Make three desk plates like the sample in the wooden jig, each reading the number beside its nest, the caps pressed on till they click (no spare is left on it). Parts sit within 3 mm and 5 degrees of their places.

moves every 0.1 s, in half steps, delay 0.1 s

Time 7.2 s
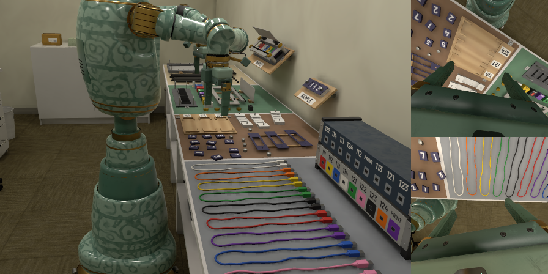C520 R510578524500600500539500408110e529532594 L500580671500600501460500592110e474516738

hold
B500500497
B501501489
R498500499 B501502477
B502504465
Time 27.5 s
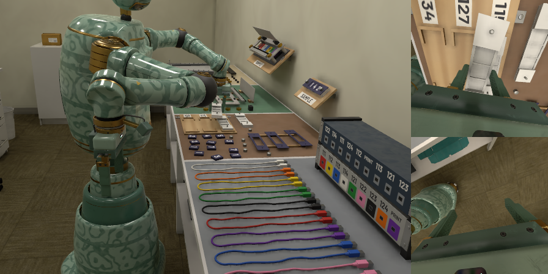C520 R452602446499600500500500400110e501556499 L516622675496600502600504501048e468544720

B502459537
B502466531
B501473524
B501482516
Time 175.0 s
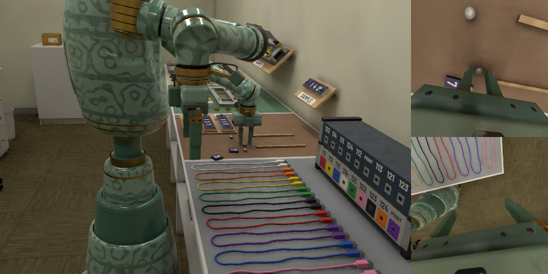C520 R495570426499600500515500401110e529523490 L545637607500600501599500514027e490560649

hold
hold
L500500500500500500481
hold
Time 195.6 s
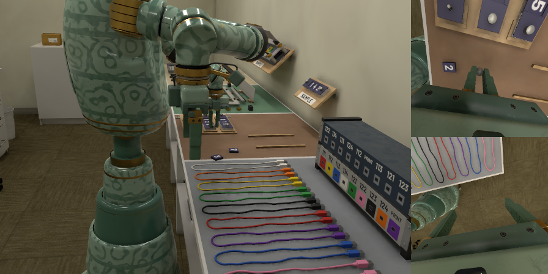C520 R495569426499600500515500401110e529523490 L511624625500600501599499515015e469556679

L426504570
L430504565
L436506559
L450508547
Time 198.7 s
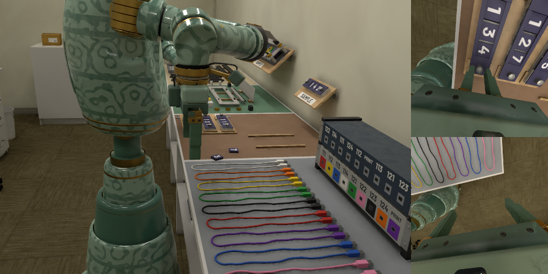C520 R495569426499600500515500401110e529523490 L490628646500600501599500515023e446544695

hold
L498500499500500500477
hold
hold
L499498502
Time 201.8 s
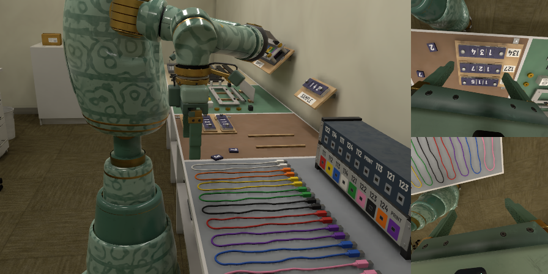C520 R495569426499600500515500401110e529523490 L488593663500600500498500600110e432516703

L500486506500482500500
hold
hold
hold
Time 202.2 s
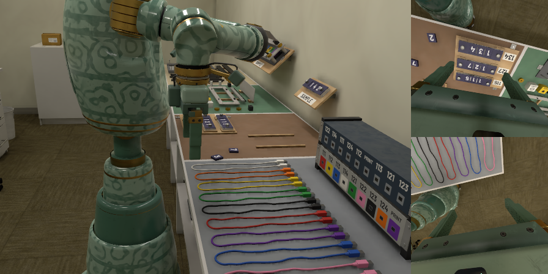C520 R495569426499600500515500401110e529523490 L488590665500600500486500599110e431513703

hold
hold
hold
hold
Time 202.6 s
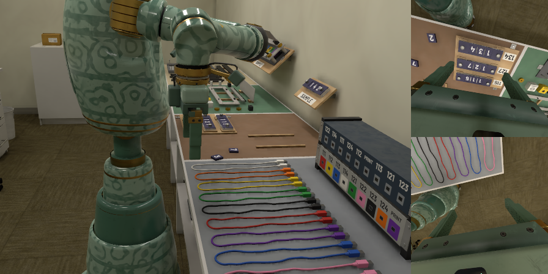C520 R495569426499600500515500401110e529523490 L488590665500600500486500599110e431513703

hold
hold
hold
hold
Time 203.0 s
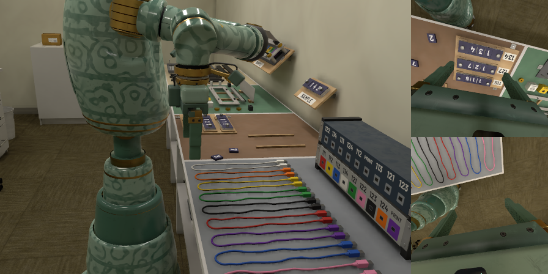C520 R495569426499600500515500401110e529523490 L488590665500600500486500599110e431513703

done
